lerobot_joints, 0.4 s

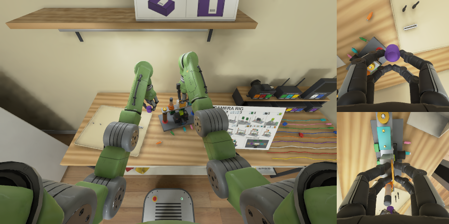R joints -11 34 55 19 124 142 -63, 631 -95 1074, -3 -1 -100, -95 -31 3, 5, tips 18 -11 146, 18 9 147, -18 11 147, -18 -10 147. L joints -9 17 71 23 56 -143 -51, 594 115 1057, 0 0 -100, 44 90 0, 27, tips 19 20 147, 18 -24 147, -18 -8 143, -18 5 143. Torso joints 782. Base. Head 0 52. Camera 110 0 1621, 61 0 -79, 0 -100 0
{"right_j1.pos": -10.6, "right_j2.pos": 34.2, "right_j3.pos": 55.2, "right_j4.pos": 19.4, "right_j5.pos": 124.1, "right_j6.pos": 142.5, "right_j7.pos": -63.2, "right_grip.pos": 4, "right_thumb_x.pos": 18.2, "right_thumb_y.pos": -11.3, "right_thumb_z.pos": 146.1, "right_index_x.pos": 18.4, "right_index_y.pos": 9.5, "right_index_z.pos": 146.7, "right_middle_x.pos": -18.4, "right_middle_y.pos": 10.7, "right_middle_z.pos": 146.7, "right_ring_x.pos": -18.4, "right_ring_y.pos": -9.6, "right_ring_z.pos": 147.1, "left_j1.pos": -9.1, "left_j2.pos": 17.0, "left_j3.pos": 71.0, "left_j4.pos": 22.6, "left_j5.pos": 56.2, "left_j6.pos": -142.8, "left_j7.pos": -51.0, "left_grip.pos": 22, "left_thumb_x.pos": 18.8, "left_thumb_y.pos": 19.9, "left_thumb_z.pos": 147.2, "left_index_x.pos": 18.4, "left_index_y.pos": -23.5, "left_index_z.pos": 147.0, "left_middle_x.pos": -18.4, "left_middle_y.pos": -7.6, "left_middle_z.pos": 142.6, "left_ring_x.pos": -18.4, "left_ring_y.pos": 5.0, "left_ring_z.pos": 142.5, "t1.pos": 781.6, "forward.pos": 0.0, "left.pos": 0.0, "turn_left.pos": 0.0, "pan.pos": 0.0, "tilt.pos": 52.1}

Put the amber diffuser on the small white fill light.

{"right_j1.pos": -8.3, "right_j2.pos": 14.6, "right_j3.pos": 74.1, "right_j4.pos": 29.7, "right_j5.pos": 122.5, "right_j6.pos": 144.9, "right_j7.pos": -65.2, "right_grip.pos": 17, "right_thumb_x.pos": 18.2, "right_thumb_y.pos": -19.0, "right_thumb_z.pos": 146.1, "right_index_x.pos": 18.4, "right_index_y.pos": 18.3, "right_index_z.pos": 146.2, "right_middle_x.pos": -18.4, "right_middle_y.pos": 18.5, "right_middle_z.pos": 146.2, "right_ring_x.pos": -18.4, "right_ring_y.pos": -20.0, "right_ring_z.pos": 146.5, "left_j1.pos": -17.3, "left_j2.pos": 38.3, "left_j3.pos": 61.2, "left_j4.pos": 11.8, "left_j5.pos": 58.0, "left_j6.pos": -144.6, "left_j7.pos": -50.1, "left_grip.pos": 10, "left_thumb_x.pos": 18.8, "left_thumb_y.pos": 5.5, "left_thumb_z.pos": 141.7, "left_index_x.pos": 19.4, "left_index_y.pos": -2.6, "left_index_z.pos": 140.1, "left_middle_x.pos": -18.4, "left_middle_y.pos": -2.3, "left_middle_z.pos": 140.2, "left_ring_x.pos": -18.4, "left_ring_y.pos": 0.6, "left_ring_z.pos": 140.7, "t1.pos": 781.4, "forward.pos": 0.0, "left.pos": -0.1, "turn_left.pos": 0.0, "pan.pos": 0.1, "tilt.pos": 52.1}
